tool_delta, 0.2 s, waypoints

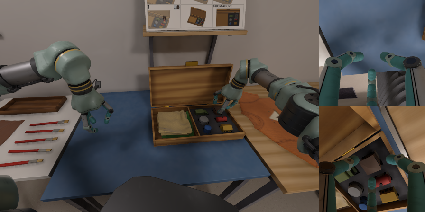R 334 452 528, -12 98 14, 53 19 -83, 60, tips 0 -37 146, 35 20 147, -31 18 147. L -231 360 325, 0 100 0, 88 0 47, 39, tips 0 28 146, 24 -14 146, -24 -14 147. Base. Head 15 40. Camera 521, 0 65 76, 100 0 0

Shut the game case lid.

R476499464507503514506t500496501i501500499m497502500 L500500500500500500500t500499500i500500500m500500500 B500500500
